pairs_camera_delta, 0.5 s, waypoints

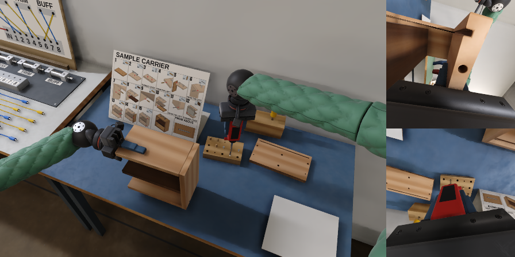R 143 6 972, 1 65 76, -100 6 -4, 42. L -153 73 837, 93 27 -24, -1 -65 -76, 16. Base. Camera 931, 0 -65 -76

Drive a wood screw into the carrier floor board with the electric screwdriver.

R: position x=+0 y=-4 z=-3 grip=-10 | L: position x=+0 y=+1 z=+1 rotation rx=-0.3 ry=-0.7 rz=+0.4 grip=-16 | base forward=+0 left=+0 turn_left=+0.0
